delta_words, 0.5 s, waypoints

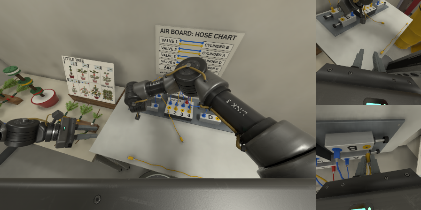R -94 560 466, -1 70 71, -100 0 -1, 14. L -286 470 204, 75 61 26, 33 -1 -94, 28. Base. Head 0 53. Camera 651, 0 80 61, 100 0 0

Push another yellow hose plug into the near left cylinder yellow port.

R left 2 down 6 near 2 tipaway 0 close 14 L near 1 tipaway 0 B500500501
